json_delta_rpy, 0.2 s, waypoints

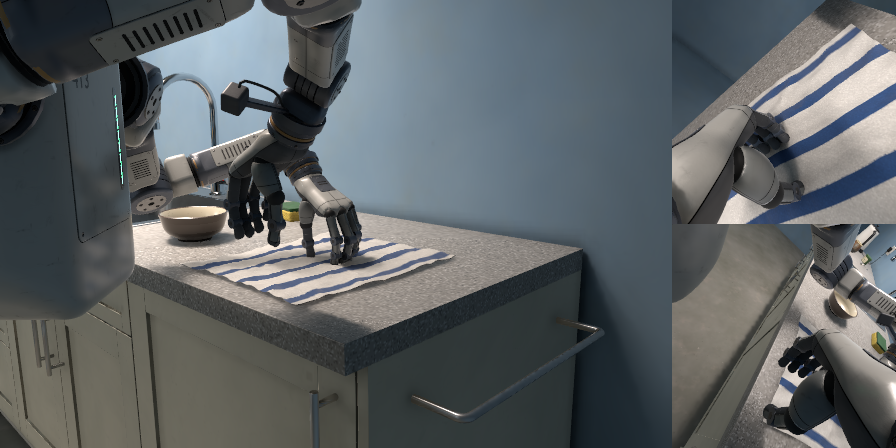R 227 166 1019, 0 0 -100, -71 71 0, 50, tips 15 14 124, 21 79 125, 4 80 125, -12 80 122, -28 82 110. L 301 411 925, 0 0 -100, -71 70 0, 50, tips 15 -14 125, 21 -80 126, 3 -79 125, -12 -80 122, -28 -82 110. Camera 344 -597 1182, -2 98 -20, 100 2 -2

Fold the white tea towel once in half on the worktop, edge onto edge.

{"right": {"position": {"x": 0.3, "y": 0.2, "z": -0.2}, "thumb": {"thumb_x": 0.1, "thumb_y": -0.3, "thumb_z": 0.0}, "index": {"index_x": 0.0, "index_y": 0.4, "index_z": -0.3}, "ring": {"ring_x": 0.0, "ring_y": -0.2, "ring_z": 0.0}, "little": {"little_x": 0.2, "little_y": -0.1, "little_z": 0.2}}, "left": {"position": {"x": 13.4, "y": -26.8, "z": -2.0}, "rotation": {"roll": 0.0, "pitch": 0.1, "yaw": 0.4}, "grip": 0.53, "thumb": {"thumb_x": 0.3, "thumb_y": 0.0, "thumb_z": -0.8}, "index": {"index_x": 0.4, "index_y": -1.4, "index_z": 0.0}, "middle": {"middle_x": 1.0, "middle_y": -3.0, "middle_z": 0.0}, "ring": {"ring_x": 0.0, "ring_y": 0.2, "ring_z": 0.0}, "little": {"little_x": 0.2, "little_y": 0.1, "little_z": 0.2}}}
